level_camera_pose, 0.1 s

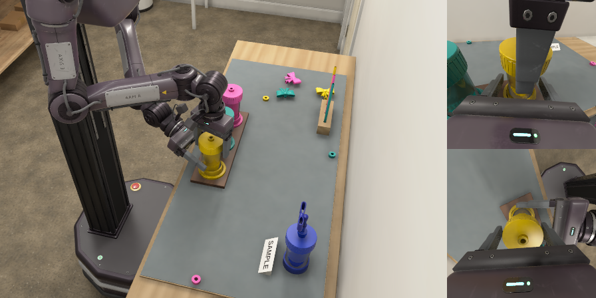R -27 904 910, -1 100 -1, -84 0 54, 83. L -31 951 912, 77 36 -52, -56 0 -83, 76. Base. Camera 1823, 0 71 71, 100 -1 0
R493726478499600499416500554083 L492738478577536448444500417076 B500500500

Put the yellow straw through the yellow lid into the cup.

R493726478499600500401499514083
